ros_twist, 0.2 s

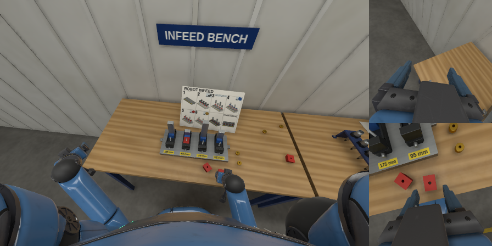R 321 -224 74, 41 -10 -91, -24 -97 0, 62. L 392 508 265, 58 55 -60, 71 -70 5, 94. Base. Camera 105 -2 851, 61 -2 -80, -3 -100 0

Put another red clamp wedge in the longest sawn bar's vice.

right_twist: {linear: {x: 0.015, y: 0.000, z: -0.034}, angular: {x: 0.00, y: 0.00, z: 0.00}}
right_gripper: {position: 0.062}
left_twist: {linear: {x: 0.000, y: 0.000, z: 0.000}, angular: {x: 0.00, y: 0.00, z: 0.00}}
left_gripper: {position: 0.094}
cmd_vel: {linear: {x: 0.000, y: 0.000}, angular: {z: 0.00}}
